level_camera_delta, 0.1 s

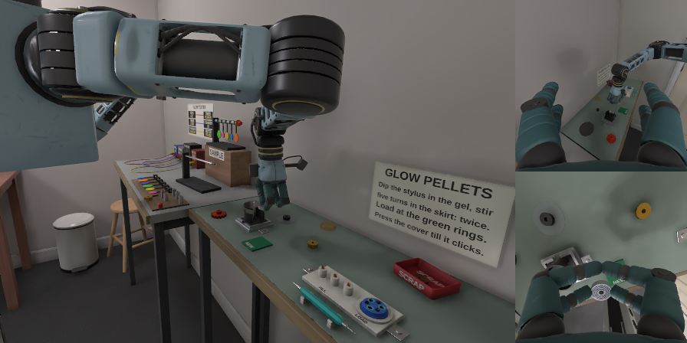R 41 244 630, 5 100 1, 20 0 -98, 0, tips 19 -5 109, 19 8 109, -19 19 109, -19 -20 109. L -222 -64 862, 88 13 -45, -46 4 -89, 112, tips 19 66 131, 19 -66 131, -19 -66 131, -19 66 131. Base. Camera 316, 0 22 97, 100 -2 0

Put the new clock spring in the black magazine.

R484499549499474500500t500501499i500499499m500498499r500503499 L500500502500500500500 B500500500
